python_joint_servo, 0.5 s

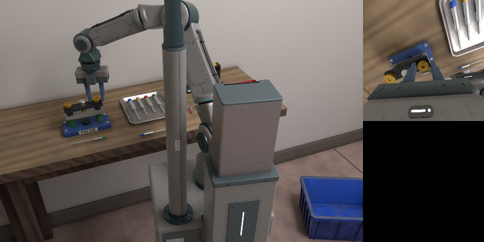R joints -17 31 44 93 -23 67 -107, 406 388 121, 0 -1 -100, -10 -99 1, 37. Torso joints 351. Base. Camera -820 242 808, 82 -12 -56, -15 -99 -1
arm.servo_j([-0.298, 0.536, 0.769, 1.617, -0.401, 1.161, -1.875])
arm.gripper.move(0.037)
torso.move(0.351)
base.move(0.000, 0.000, 0.000)

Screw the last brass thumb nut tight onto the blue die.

arm.servo_j([-0.230, 0.570, 0.877, 1.621, -0.472, 1.181, -2.311])
arm.gripper.move(0.000)
